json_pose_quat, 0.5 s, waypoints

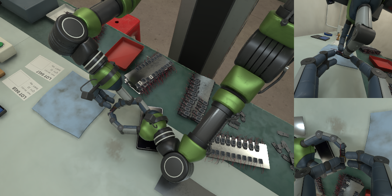R 410 -63 91, 5 27 -96, 19 -95 -26, 12, tips 0 -14 128, 12 13 129, -12 16 132. L 411 -52 84, 12 -99 -7, -98 -13 15, 34, tips 0 27 145, 12 -26 147, -12 -22 146. Camera 637 151 621, -49 -25 -84, -56 82 9
{"right": {"position": [0.410, -0.063, 0.091], "rotation": [0.133, -0.986, -0.090, -0.036], "gripper": 0.012, "thumb": [0.000, -0.014, 0.128], "index": [0.012, 0.013, 0.129], "middle": [-0.012, 0.016, 0.132]}, "left": {"position": [0.411, -0.052, 0.084], "rotation": [0.489, 0.583, -0.443, 0.474], "gripper": 0.034, "thumb": [0.000, 0.027, 0.145], "index": [0.012, -0.026, 0.147], "middle": [-0.012, -0.022, 0.146]}}

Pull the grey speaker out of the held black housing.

{"right": {"position": [0.413, -0.065, 0.094], "rotation": [0.131, -0.985, -0.104, -0.050], "gripper": 0.013, "thumb": [0.000, -0.016, 0.130], "index": [0.012, 0.014, 0.130], "middle": [-0.012, 0.015, 0.131]}, "left": {"gripper": 0.019, "thumb": [0.000, 0.024, 0.144], "index": [0.012, -0.022, 0.146]}}
